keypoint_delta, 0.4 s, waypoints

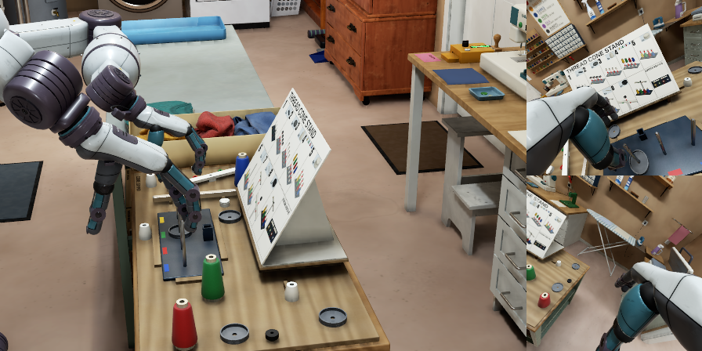R -195 568 1105, 0 100 0, 99 0 15, 119, tips 21 -14 152, 30 130 154, 6 130 155. L -215 783 1778, 13 99 -6, -95 11 -28, 64, tips 21 -16 153, 34 -100 155, 9 -100 155. Base. Camera 971, -1 41 91, 100 2 0

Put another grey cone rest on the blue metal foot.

R500499501500500500500500500t500500500i500500500 L540513527486501540500500467t500501500i500500500m500499500 B500500500
